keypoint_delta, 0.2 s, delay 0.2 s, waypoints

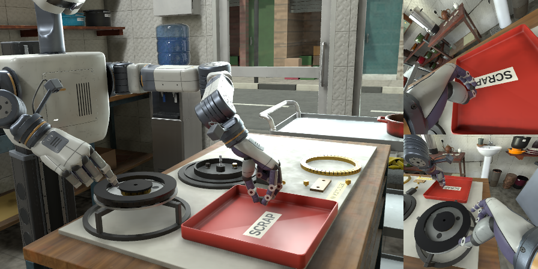R -221 273 794, 36 82 45, 78 0 -63, 54, tips 15 -1 125, 15 94 125, 7 44 74, -10 40 67, -21 39 59. L 123 352 853, -1 100 1, -98 -1 22, 5, tips 15 -37 124, 24 -56 125, 6 -57 125, -10 -43 56, -22 -42 51. Base. Camera 406, -1 23 97, 100 3 0

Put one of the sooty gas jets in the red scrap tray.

R499500500498500504505499498t500500500i500501500m500500500r500500500l500500500 L507520482507500495497500497t500492498i499504499m500505498r500500500l500500500 B500500500
